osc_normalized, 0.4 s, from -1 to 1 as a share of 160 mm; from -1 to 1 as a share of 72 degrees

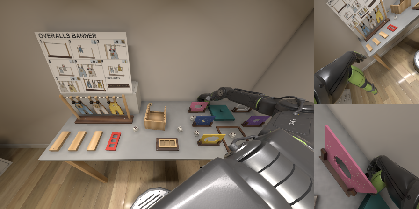R 424 -621 -4, 0 0 -100, 99 -12 0, 13, tips 17 26 107, 18 66 107, 6 43 74, -10 40 66, -21 39 60. L 327 482 240, 0 -1 -100, -81 58 -1, 96, tips 15 12 123, 21 -106 124, 4 -106 125, -13 -107 122, -28 -104 102. Base. Head -30 44. Camera 92 -41 563, 63 -36 -69, -49 -87 0

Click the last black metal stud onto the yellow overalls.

[-0.004, 0.001, 0.018, 0.000, 0.000, 0.000, 0.86, 0.001, 0.032, -0.001, 0.001, -0.025, 0.001, 0.000, 0.000, 0.000, 0.000, 0.000, 0.000, 0.000, 0.000, 0.000, 0.000, 0.000, 0.000, 0.000, 0.000, 0.000, -1.00, 0.000, 0.000, 0.000, 0.000, 0.000, 0.000, 0.000, 0.000, 0.000, 0.000, 0.000, 0.000, 0.000, 0.000, 0.000, 0.000, 0.000, 0.000, 0.000, 0.000]
